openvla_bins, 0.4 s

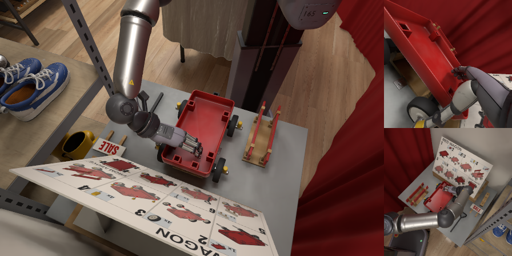R -36 53 629, 13 54 83, 96 13 -23, 81, tips 13 -22 96, 18 101 97, 3 101 98, -11 102 95. Base. Camera 653, 0 -51 -86

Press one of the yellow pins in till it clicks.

129 134 140 128 128 128 255 128 128 128 128 128 128 128 128 128 128 128 128 128 128 128
